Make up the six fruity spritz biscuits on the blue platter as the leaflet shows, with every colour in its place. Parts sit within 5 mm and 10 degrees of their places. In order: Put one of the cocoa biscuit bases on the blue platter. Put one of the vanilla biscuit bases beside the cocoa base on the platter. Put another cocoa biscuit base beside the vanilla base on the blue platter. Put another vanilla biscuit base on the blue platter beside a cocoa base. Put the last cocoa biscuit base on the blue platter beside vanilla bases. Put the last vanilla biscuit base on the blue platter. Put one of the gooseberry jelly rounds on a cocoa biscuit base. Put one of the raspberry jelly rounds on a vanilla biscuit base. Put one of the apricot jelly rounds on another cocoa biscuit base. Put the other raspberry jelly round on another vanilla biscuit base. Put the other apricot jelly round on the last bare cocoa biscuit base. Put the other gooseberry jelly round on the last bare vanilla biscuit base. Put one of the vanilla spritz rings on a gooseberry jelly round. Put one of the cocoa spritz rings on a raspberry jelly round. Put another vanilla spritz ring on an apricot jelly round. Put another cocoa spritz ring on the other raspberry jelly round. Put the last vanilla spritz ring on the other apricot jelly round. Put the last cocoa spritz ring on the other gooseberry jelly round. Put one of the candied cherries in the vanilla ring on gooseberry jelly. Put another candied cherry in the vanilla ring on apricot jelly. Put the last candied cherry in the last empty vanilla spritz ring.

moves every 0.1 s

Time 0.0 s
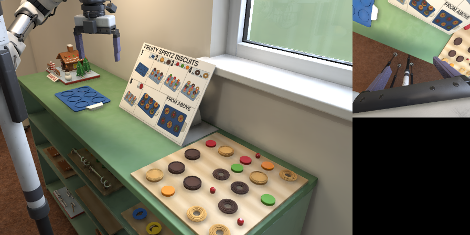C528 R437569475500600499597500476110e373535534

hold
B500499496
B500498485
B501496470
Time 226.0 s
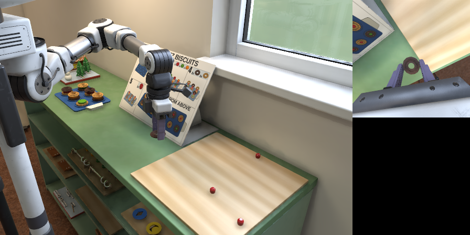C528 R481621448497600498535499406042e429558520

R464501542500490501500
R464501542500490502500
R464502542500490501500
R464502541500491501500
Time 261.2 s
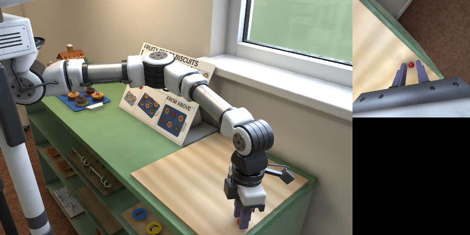C528 R534639375500600499513499401026e485569449

hold
hold
R500500500500500500497
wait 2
R500500500500500500497
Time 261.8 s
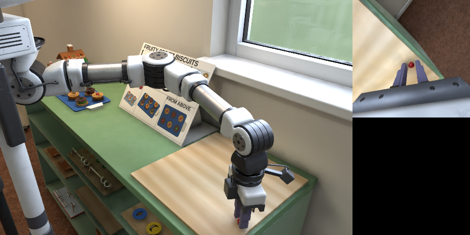C528 R534639375500600499513499401019e485569449

hold
R500500500500500500497
hold
R500500500500500500497
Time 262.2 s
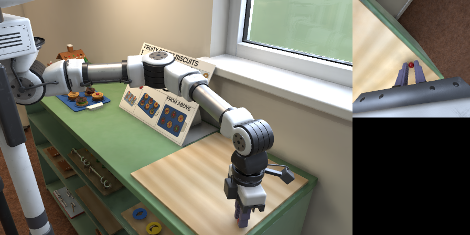C528 R534639375500600499513499401014e485569449

hold
R500500500500500500497
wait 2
R500495500
R500486501
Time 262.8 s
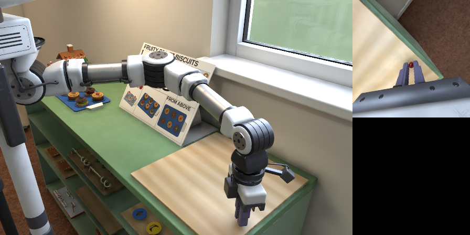C528 R534637375500600499513499401014e485569449

R496476507500499500500
R489470517500497500500
R481471528500496501500
R473477537500494502500
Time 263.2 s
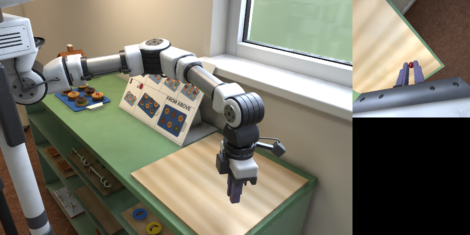C528 R528625383500600499517500401014e483562458

R468484542500493502500
R466488545500493502500
R464491545500493502500
R464493545500493502500
